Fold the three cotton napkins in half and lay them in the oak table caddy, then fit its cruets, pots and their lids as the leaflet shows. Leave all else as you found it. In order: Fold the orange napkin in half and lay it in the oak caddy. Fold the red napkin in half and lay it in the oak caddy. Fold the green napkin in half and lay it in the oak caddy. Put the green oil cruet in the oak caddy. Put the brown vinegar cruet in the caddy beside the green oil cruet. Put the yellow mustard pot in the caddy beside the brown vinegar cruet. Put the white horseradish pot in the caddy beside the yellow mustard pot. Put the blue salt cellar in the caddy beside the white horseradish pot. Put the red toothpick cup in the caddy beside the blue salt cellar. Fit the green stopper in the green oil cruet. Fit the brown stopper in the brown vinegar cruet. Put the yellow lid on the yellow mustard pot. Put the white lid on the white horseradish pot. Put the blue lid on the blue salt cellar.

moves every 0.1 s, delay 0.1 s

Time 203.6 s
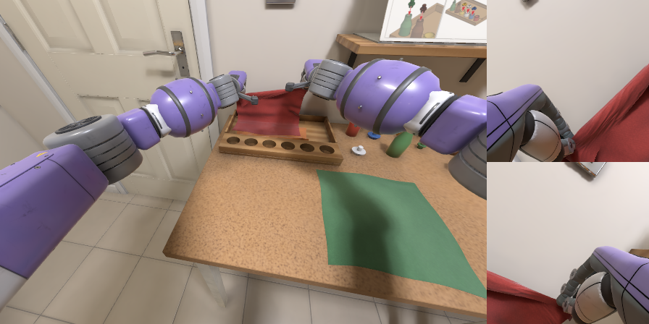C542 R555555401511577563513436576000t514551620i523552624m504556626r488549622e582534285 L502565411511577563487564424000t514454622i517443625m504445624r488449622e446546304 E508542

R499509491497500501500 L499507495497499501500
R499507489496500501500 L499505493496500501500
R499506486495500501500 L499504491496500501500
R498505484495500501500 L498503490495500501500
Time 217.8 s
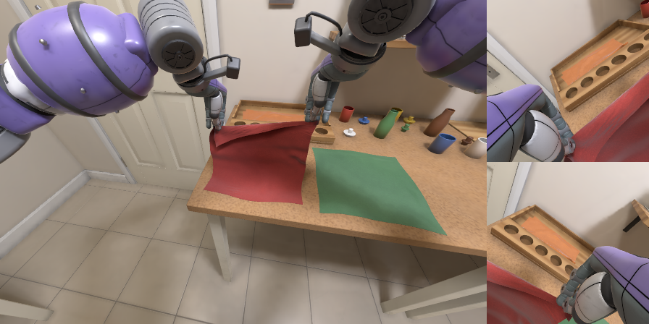C542 R538543334500600500517500599000t514551620i523552624m504556626r488549622e597511269 L485554343500600500483500401000t515453621i517443626m504445624r488449622e412526293 E508542

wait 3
R500502502 L500502502
R501504504 L500504504
R501508507 L501508507
R501511511 L501512510
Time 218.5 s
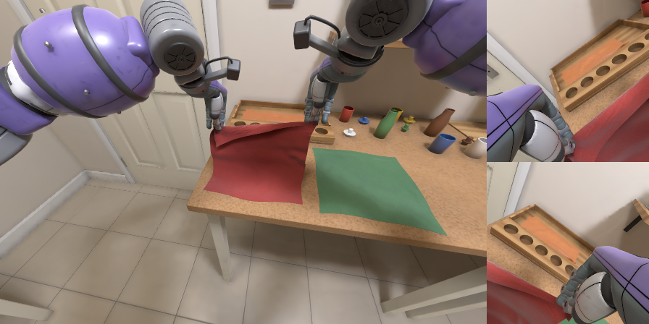C542 R538544335500600500517500599000t514551620i523552624m504556626r488549622e597512270 L485555344500600500483500401000t515453621i517443626m504445624r488449622e412526294 E508542

R502515515 L501516514
R503519518 L501519517
R503520519 L502520517
R502520520 L502520517
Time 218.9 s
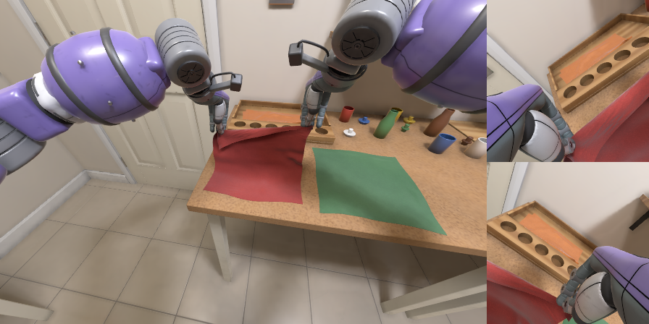C542 R539551342500600500517500599000t514551620i523552624m504556626r488549622e595515272 L486562350500600500483500401000t515453621i517443626m504445624r488449622e414529295 E508542

R502520519 L502518516
R503521519 L502517515
R503521519 L502516514
R503520519 L501516513
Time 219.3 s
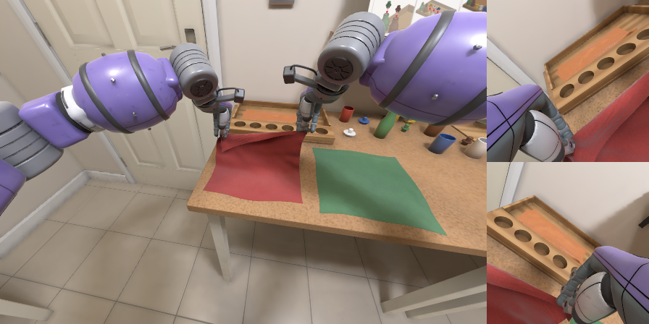C542 R540560350500600500517500599000t514551620i523552624m504556626r488549622e593520275 L487569357500600500483500401000t515453621i517443626m504445624r488449622e417533296 E508542

R502521518 L501515512
R502521518 L501514512
R503521518 L502513511
R503521519 L502513511
